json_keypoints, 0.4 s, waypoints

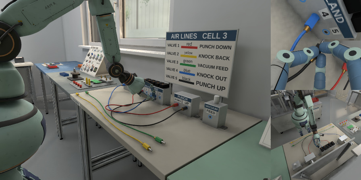R 582 -12 53, 75 -17 -64, 16 -89 43, 7, tips 0 -3 144, 13 7 146, -8 15 149. Base. Camera -2 -705 349, 55 79 -28, 82 -57 0
{"arm": {"points": [492.0, 9.3, 130.0, 579.4, 0.5, 47.2, 583.8, -23.7, 58.9], "thumb": [0.0, -2.8, 144.1], "index": [13.3, 7.3, 146.2], "middle": [-7.7, 15.0, 148.5]}, "base": [0.0, 0.0, 0.000]}

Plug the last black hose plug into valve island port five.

{"arm": {"points": [496.9, 9.0, 130.5, 584.5, -1.9, 48.5, 588.1, -19.6, 57.2], "thumb": [0.0, 11.2, 135.0], "index": [13.2, 7.2, 146.3], "middle": [0.7, -1.6, 142.3]}, "base": [0.2, 0.0, 0.000]}
